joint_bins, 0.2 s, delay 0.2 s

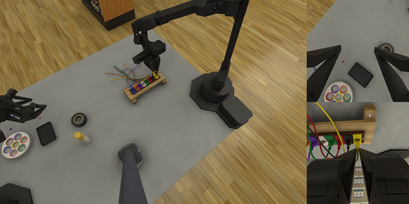R joints 34 12 111 15 88 -157, 259 -276 78, -55 -6 -84, 11 -99 0, 5. L joints 40 -11 128 13 30 157, 336 207 128, 35 -44 -83, -80 -60 -2, 66. Camera -107 -33 647, 38 -24 -90, -53 -85 0

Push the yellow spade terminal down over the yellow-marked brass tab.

128 128 128 128 127 128 20 128 128 128 128 128 128 255
